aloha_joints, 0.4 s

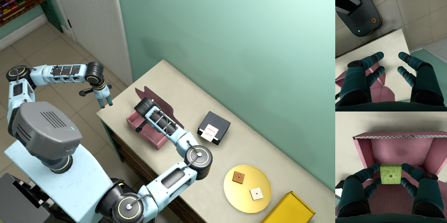R joints 80 20 -97 100 66 -81 -2, 455 -12 107, 22 -2 -97, 8 100 -1, 43, tips 18 -30 131, 19 29 131, -19 29 131, -19 -30 131. L joints 46 63 -52 126 74 -98 -64, 383 234 149, 0 -1 -100, 50 86 -1, 29, tips 19 22 131, 19 -23 131, -19 -23 131, -19 23 131. Torso joints 732. Base. Camera 54 -388 1270, 37 28 -89, 62 -79 1
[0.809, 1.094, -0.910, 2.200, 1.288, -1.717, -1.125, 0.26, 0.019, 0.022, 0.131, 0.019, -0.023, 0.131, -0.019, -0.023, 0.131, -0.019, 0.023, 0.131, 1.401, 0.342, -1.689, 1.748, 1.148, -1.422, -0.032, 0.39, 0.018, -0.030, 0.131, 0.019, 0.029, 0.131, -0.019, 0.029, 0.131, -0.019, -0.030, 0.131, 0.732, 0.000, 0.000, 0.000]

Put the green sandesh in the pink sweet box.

[0.809, 1.093, -0.910, 2.202, 1.289, -1.717, -1.123, 0.27, 0.019, 0.023, 0.131, 0.019, -0.023, 0.130, -0.019, -0.022, 0.131, -0.019, 0.023, 0.131, 1.362, 0.220, -1.698, 1.591, 1.112, -1.381, -0.055, 0.25, 0.018, -0.028, 0.130, 0.019, 0.024, 0.130, -0.019, 0.024, 0.130, -0.019, -0.025, 0.130, 0.732, 0.000, 0.000, 0.000]
